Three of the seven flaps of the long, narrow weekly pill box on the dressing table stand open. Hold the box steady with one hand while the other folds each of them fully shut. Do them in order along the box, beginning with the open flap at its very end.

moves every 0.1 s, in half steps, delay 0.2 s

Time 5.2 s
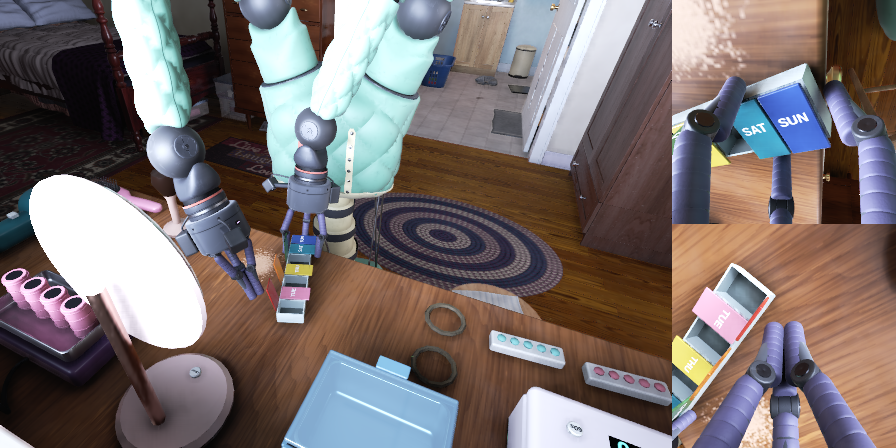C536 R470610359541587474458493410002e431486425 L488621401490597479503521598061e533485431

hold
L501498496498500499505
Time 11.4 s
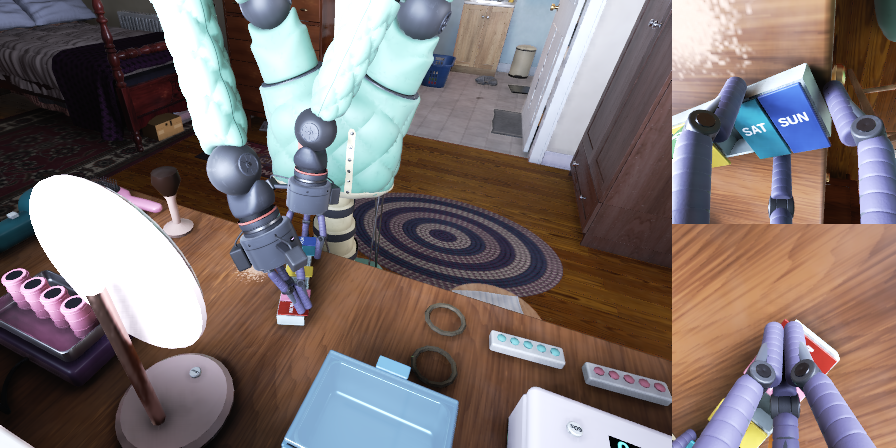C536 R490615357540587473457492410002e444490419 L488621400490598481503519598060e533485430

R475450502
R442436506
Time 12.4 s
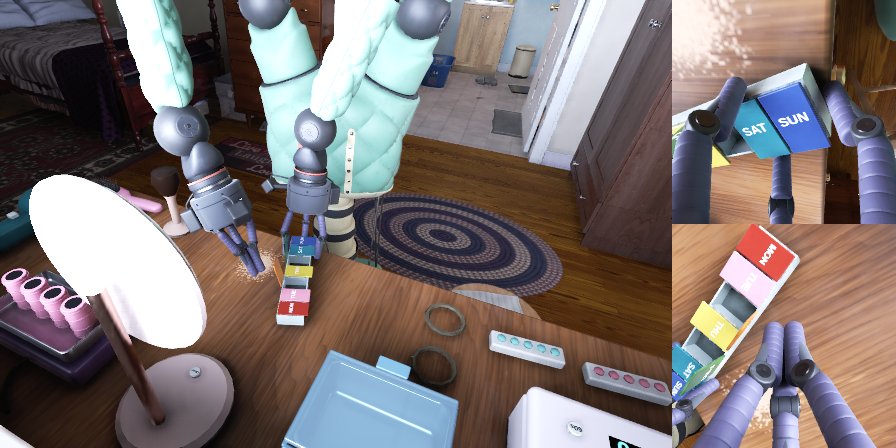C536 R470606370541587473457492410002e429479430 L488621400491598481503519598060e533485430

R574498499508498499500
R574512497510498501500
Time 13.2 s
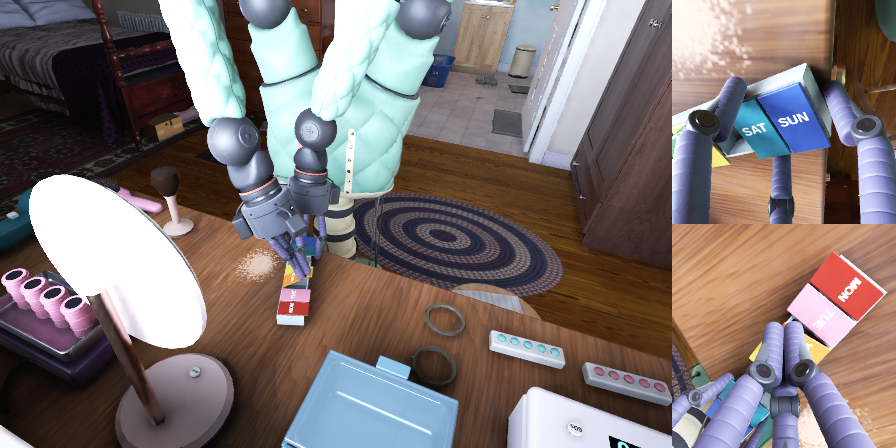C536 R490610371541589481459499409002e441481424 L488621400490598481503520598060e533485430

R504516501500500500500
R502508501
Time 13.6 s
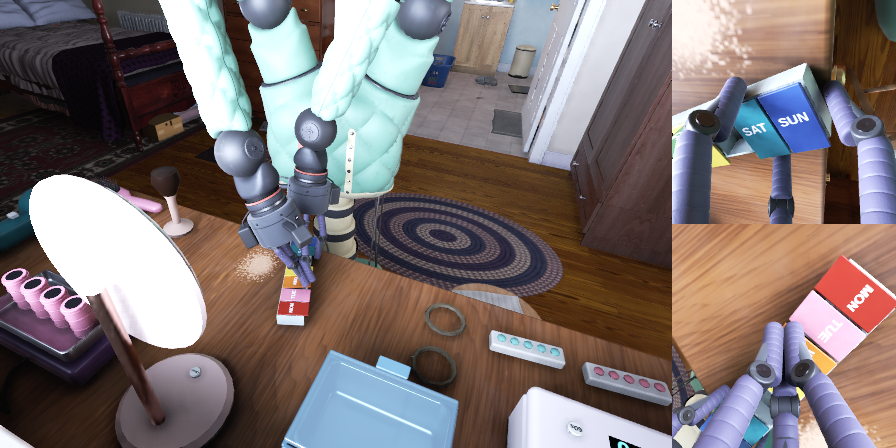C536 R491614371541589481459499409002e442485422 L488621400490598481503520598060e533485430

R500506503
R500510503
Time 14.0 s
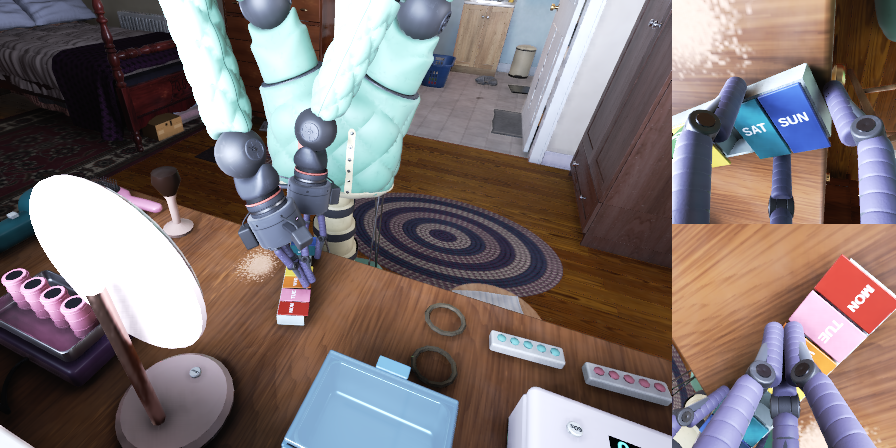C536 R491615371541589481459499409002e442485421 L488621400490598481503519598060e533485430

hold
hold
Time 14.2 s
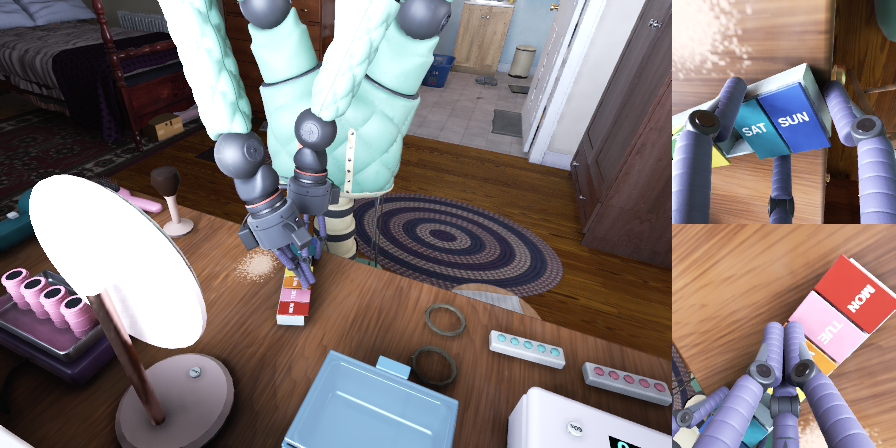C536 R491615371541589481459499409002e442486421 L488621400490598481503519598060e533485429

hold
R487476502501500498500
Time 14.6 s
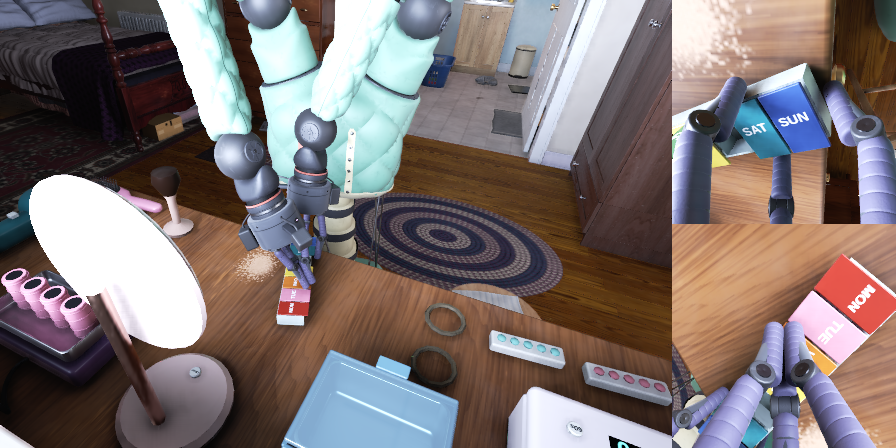C536 R491615371541589481459500409002e442486421 L488621400490598481503519598060e533485429

R415440517509498492500
R402460535511496491500
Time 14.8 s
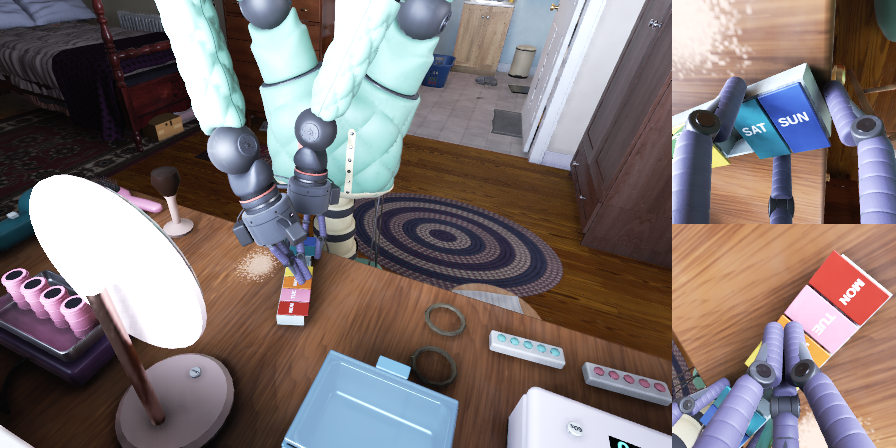C536 R488611371542589481459500409002e441484422 L488621400490598481503519598060e533485429

R410476557511496491500
R447490575508498491500
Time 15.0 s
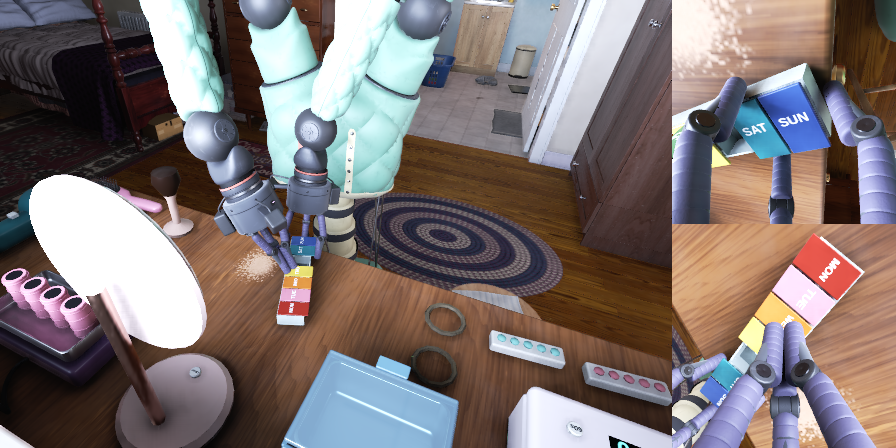C536 R481606372545588484460504409002e436480425 L488621400490598481503519598060e533485430

R489496585506498492500
R531498563509498492500
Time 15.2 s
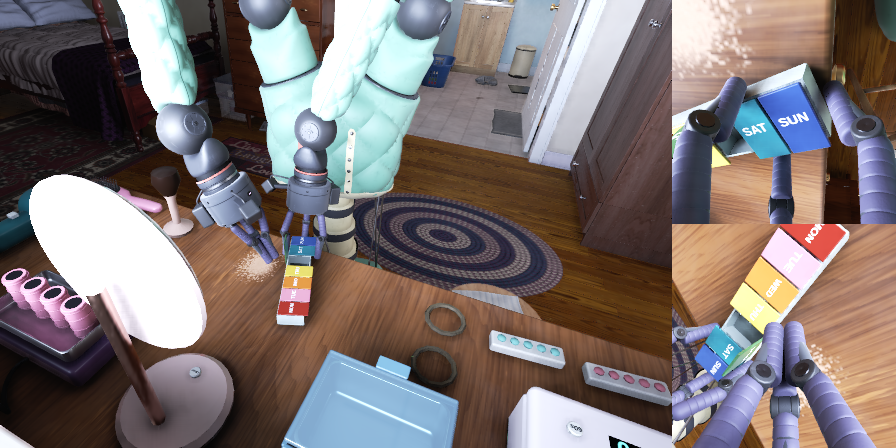C536 R473605377547587487461507408002e429478429 L488621400491598481503519598060e533485430

R557498532511496491500
R567502507513494488500
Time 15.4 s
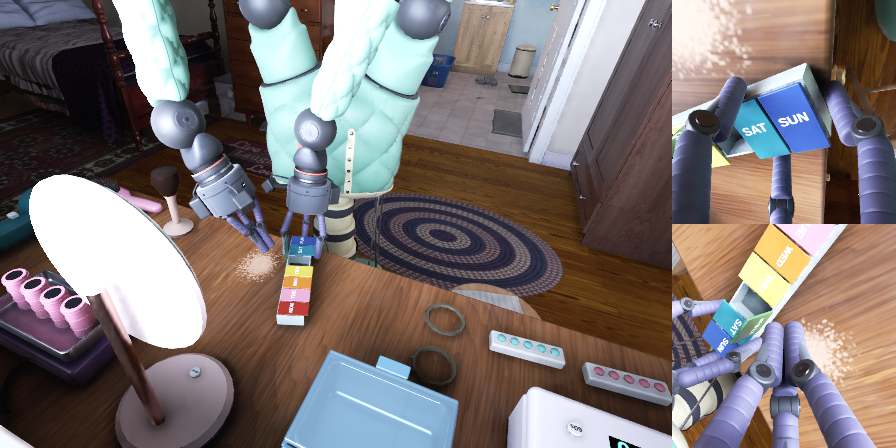C536 R473605384550586489461510408002e426477432 L488621400491598481503519598060e533485430

R569510498514494483500
R561518496515496482500
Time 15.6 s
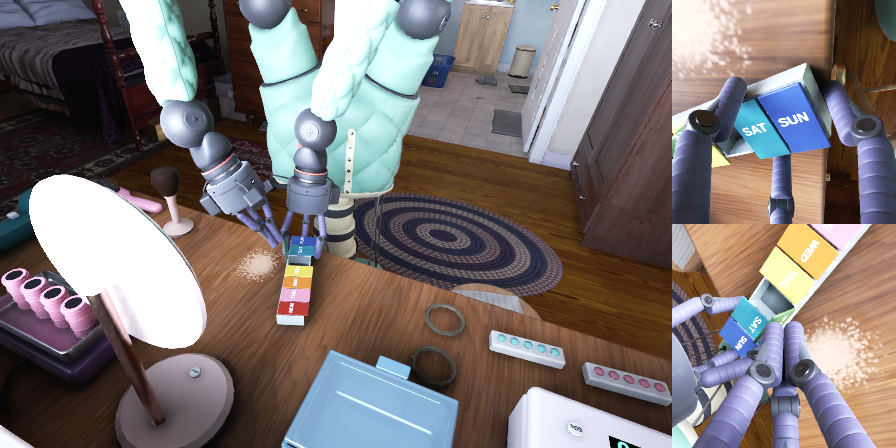C536 R478605386552585492463514408002e427477432 L488621400491598481503520598060e533485430

R554524498514496483500
R544526498511496483500
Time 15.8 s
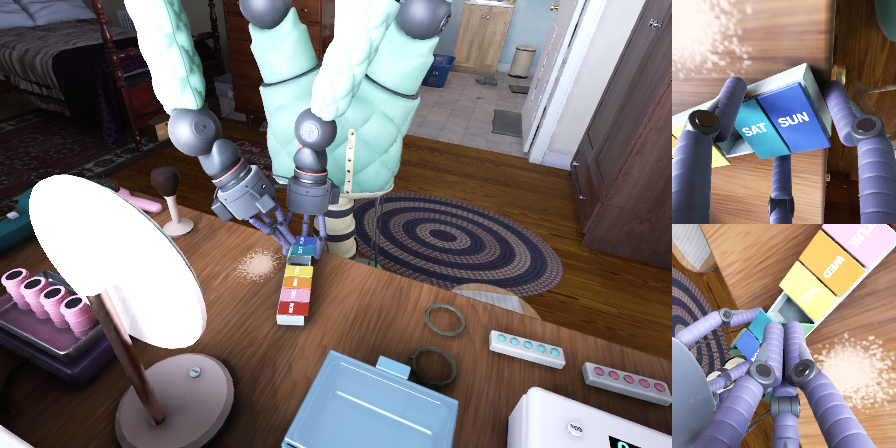C536 R483606386556583497465520408002e429479429 L488621400490598481503519598060e533485430

R534528497510496485500
R523530498
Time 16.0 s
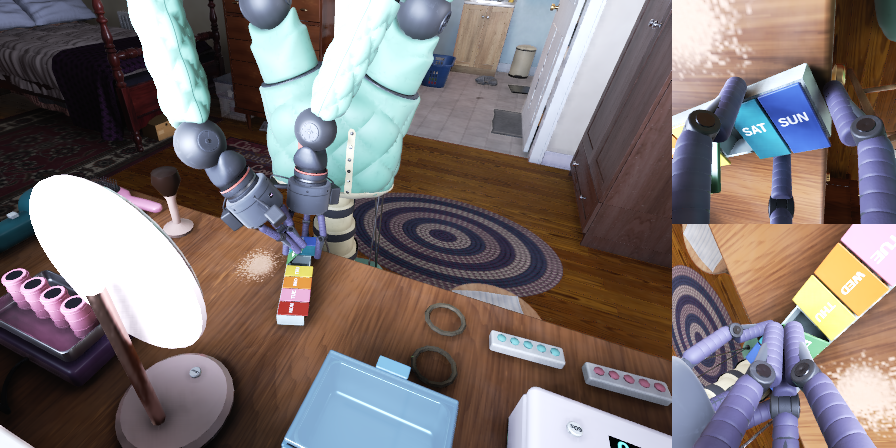C536 R487608386560580501468526409002e431483426 L488621400490598481503519598060e533485430

R513532500
R507528501501500498500
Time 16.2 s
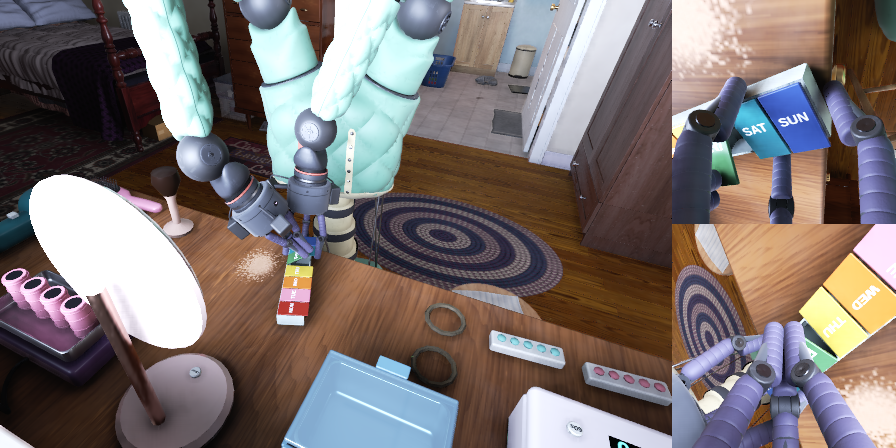C536 R490611385563577504470530409002e432487424 L488621400490598481503520598060e533485430

R504522501
R502512501
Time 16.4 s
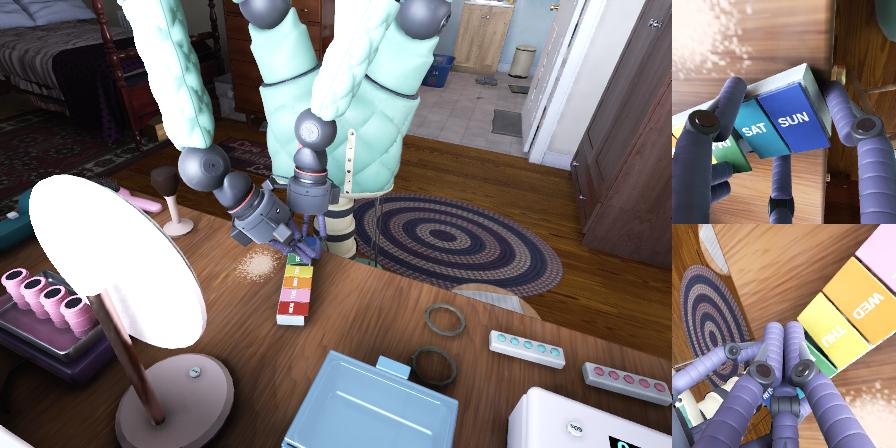C536 R491614385564576505470531410002e433490422 L488621400490598481503520598060e533485430

R502508501
hold
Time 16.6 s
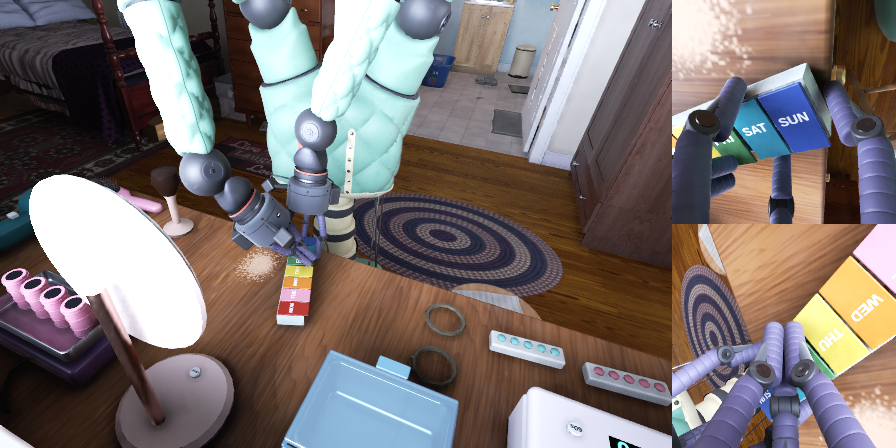C536 R491615385565576505471531410002e433492421 L488621400490598481503519598060e533485429

hold
hold
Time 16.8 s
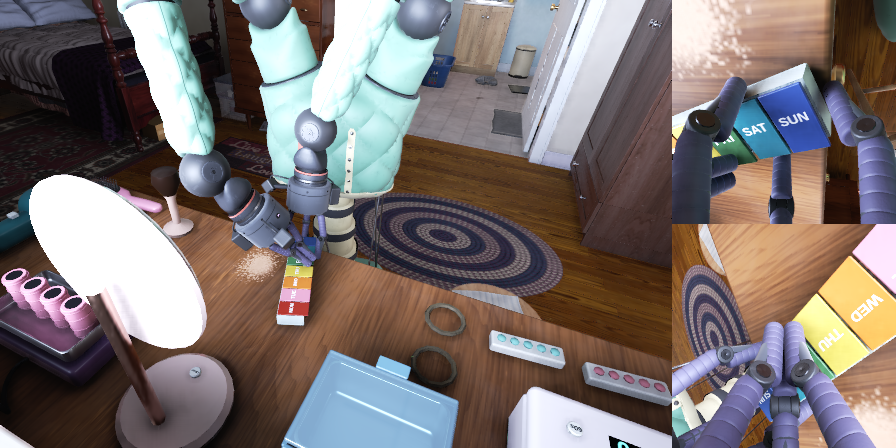C536 R491615385565576505471532410002e433493421 L488621400490598481503519598060e533485429

hold
R497482503
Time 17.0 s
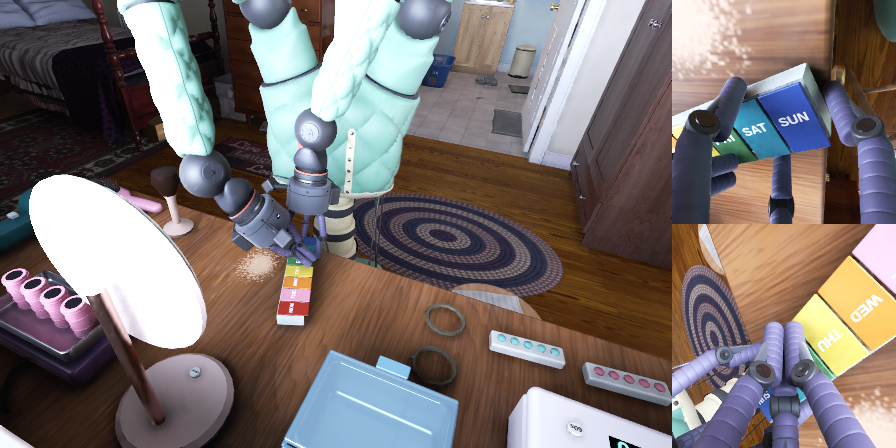C536 R491615385565576505471532410002e433493421 L488621400490598481503519598060e533485429

R489460504 L500498500497500500519
R476438503
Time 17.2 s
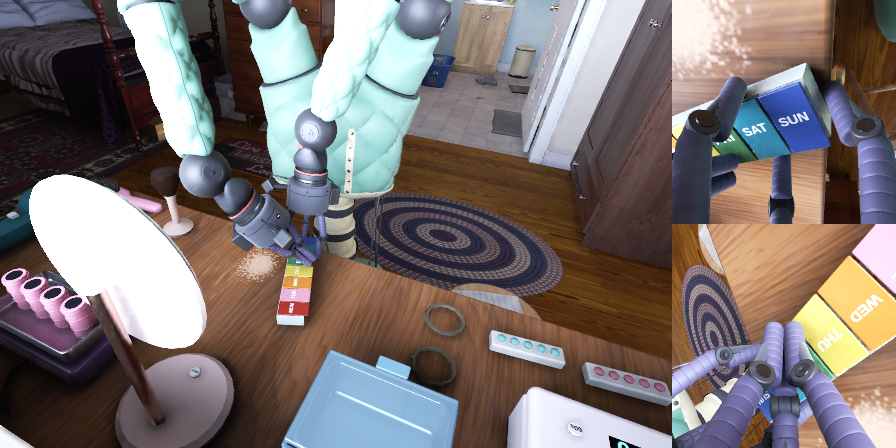C536 R491615385565576505471532410002e433493421 L488621400490598481503519598060e533485429

R463426500
R451418493
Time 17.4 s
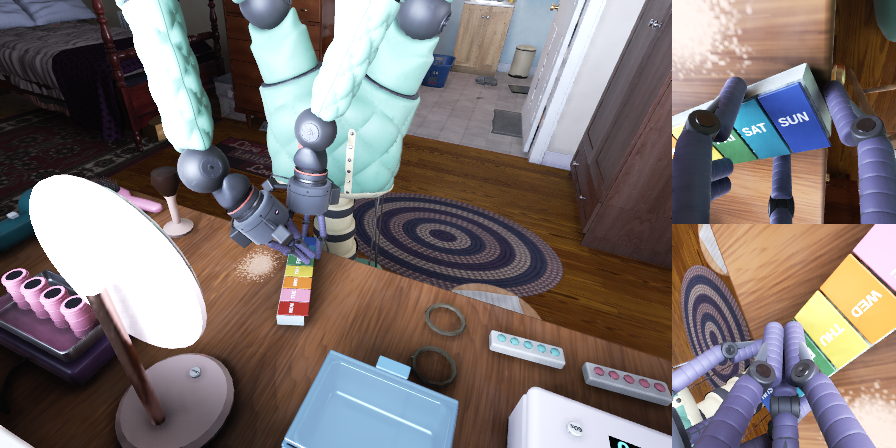C536 R490612385564576505470531410002e432491422 L488621400490598481503519598061e533485429

R442414485500500500528 L502494504
R439412482 L503484505
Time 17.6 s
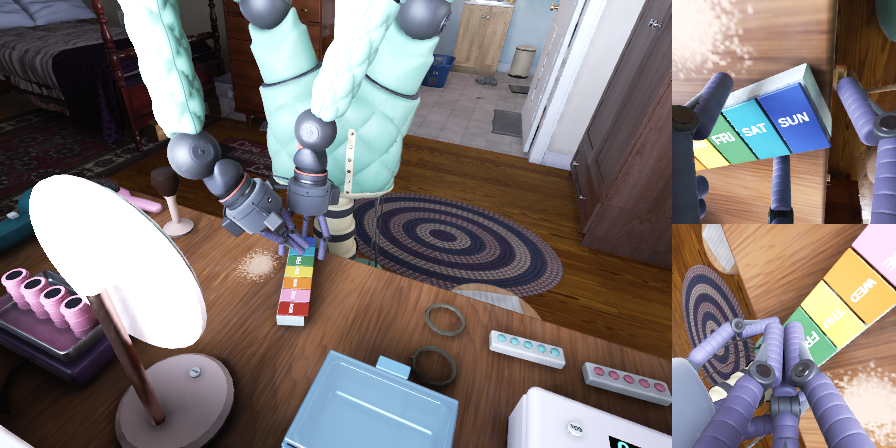C536 R487606385564576505470531410002e431486424 L488621400490598481503520598080e533485430

R440414481500500500540 L504468511
R447420482500500500540 L507442519
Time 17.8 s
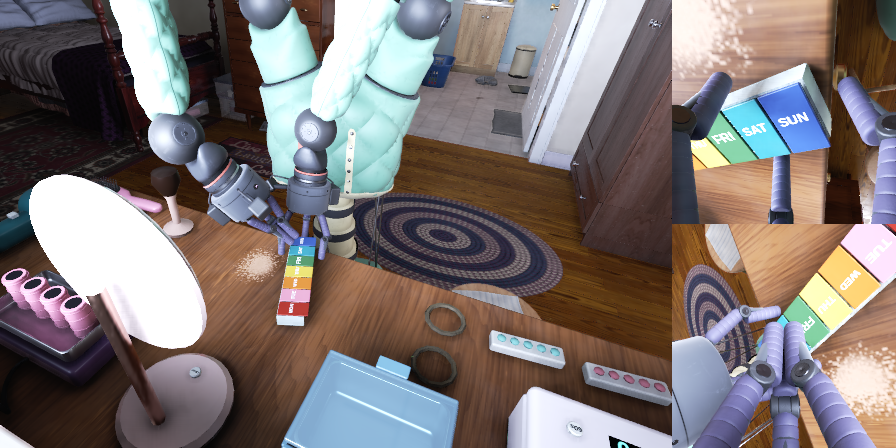C536 R482599384564576504470531410002e428481427 L488621400490598480503520598080e533485430

R455430483500500500540 L509418526
R465444486502498501540 L511402533
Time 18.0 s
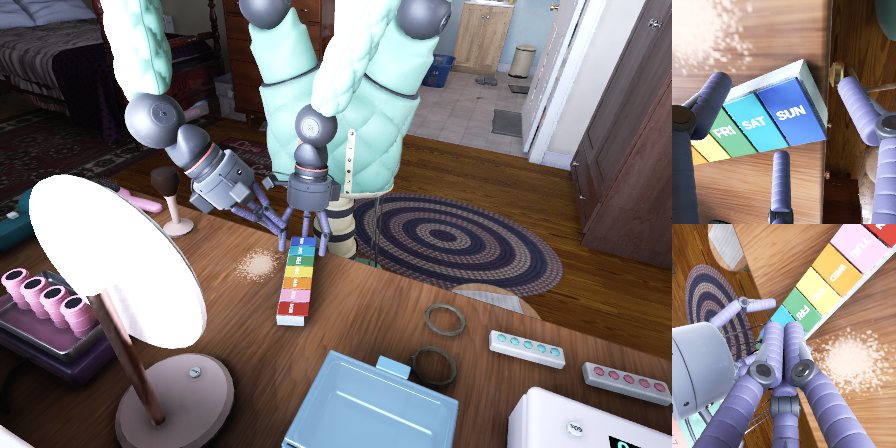C536 R477592382564576504470530410003e426477431 L488619401490598480503520598080e533484431

R472456490502498501540 L511396533
R482470493500500500539 L511408530
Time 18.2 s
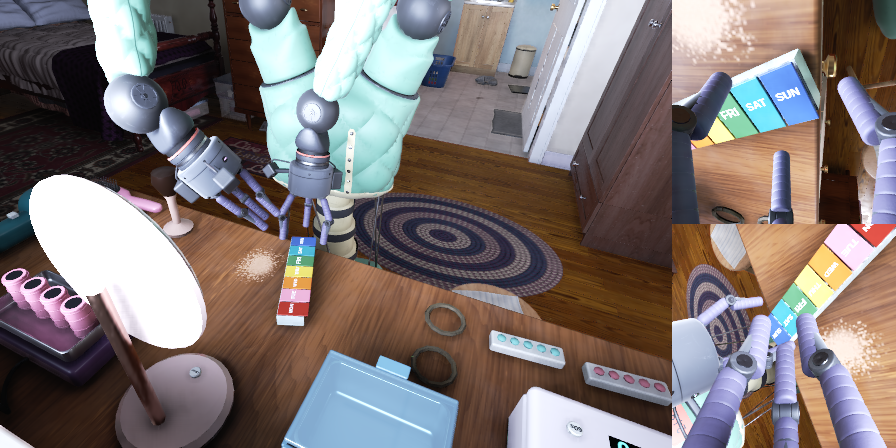C536 R473587380564576504470530410031e424473433 L489612403490597480503520598080e534478433

R490480497 L508426525
L507454516
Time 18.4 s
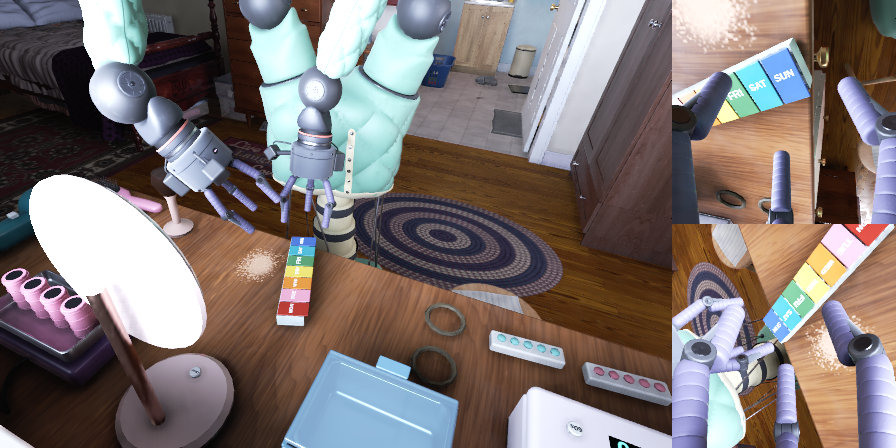C536 R471583379564577505470531410066e424472435 L490603406490597480503521598079e537471436

R499494502
hold
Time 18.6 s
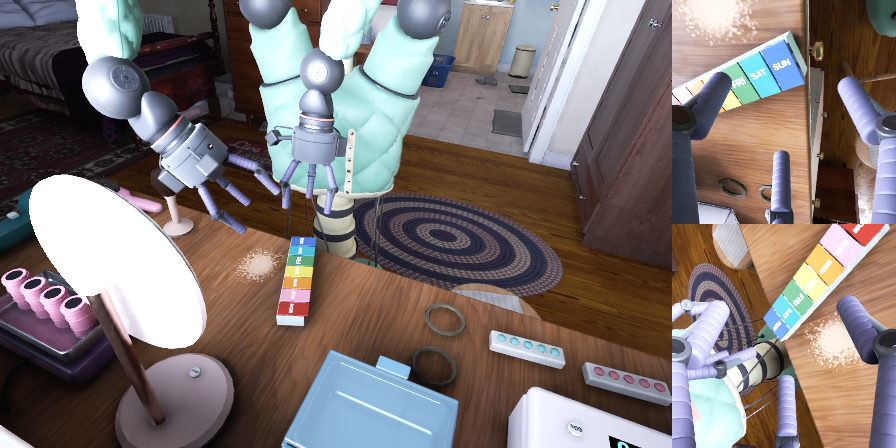C536 R470582379564576505470531410080e423471435 L490597408490597480503521598079e538465439

hold
R502496501
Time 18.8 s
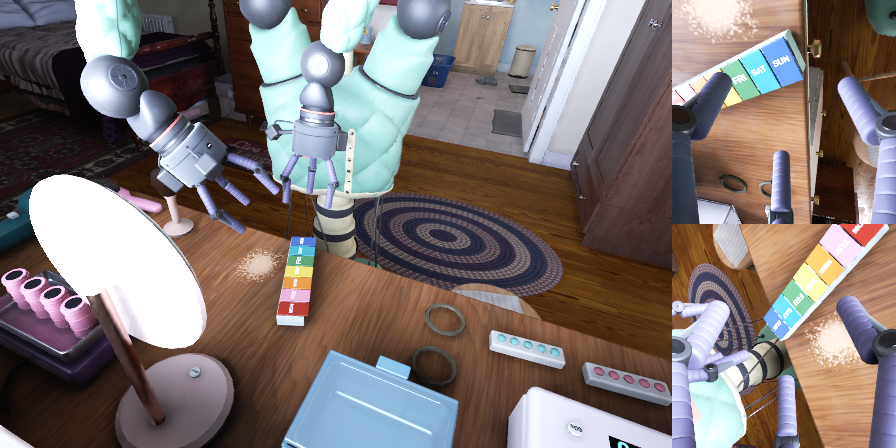C536 R469582379564576505470531410080e423471436 L490596408490597480503520598079e539462440

hold
hold
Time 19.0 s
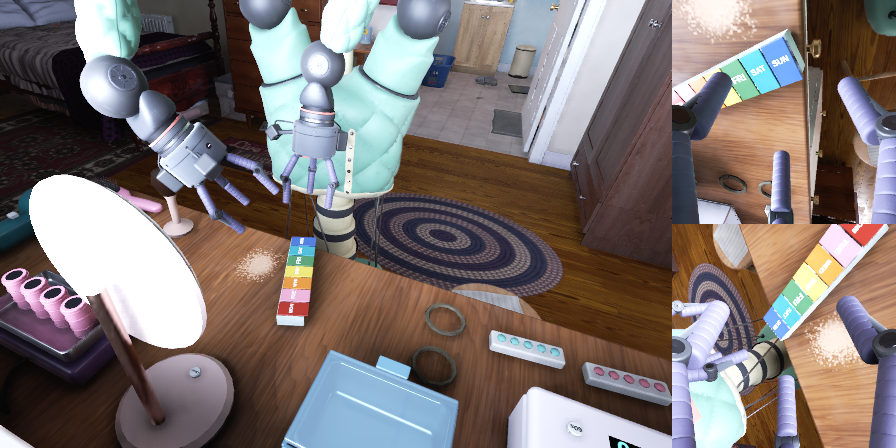C536 R469582379564576505470531410080e423471436 L490596408490598480503520598079e539462440

hold
hold
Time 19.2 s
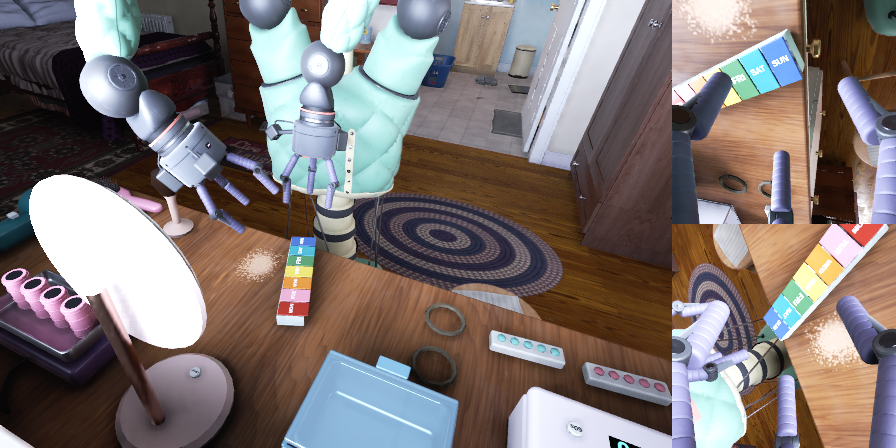C536 R469582379564576505470531410080e423471436 L490596408490598480503520598079e539462440

L500496503
hold
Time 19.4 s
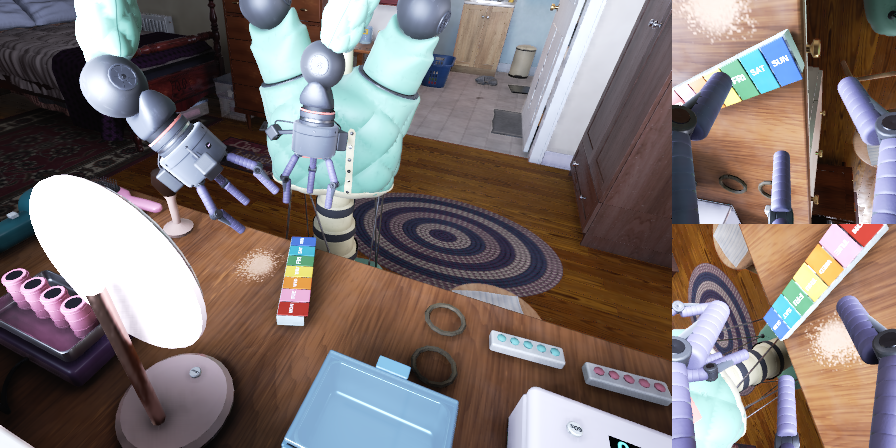C536 R469582379564576505470531410080e423471436 L490596408490598480503520598079e539462440

hold
hold
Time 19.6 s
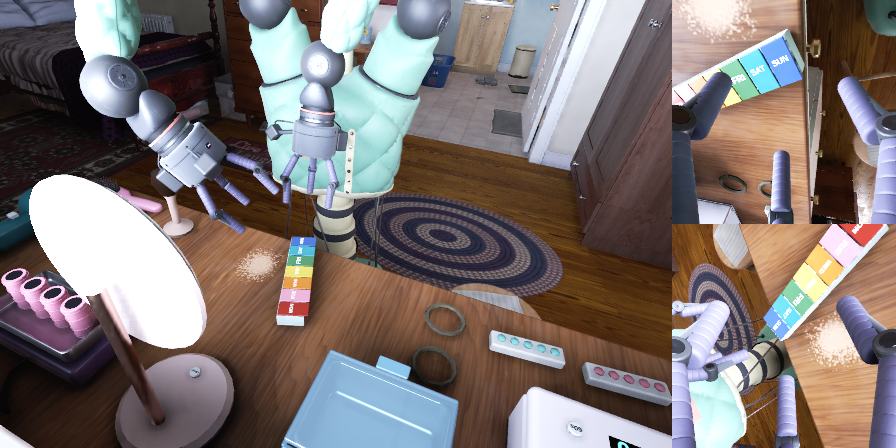C536 R469582379564576505470531410080e423471436 L490596408490598480503520598079e539462440

done
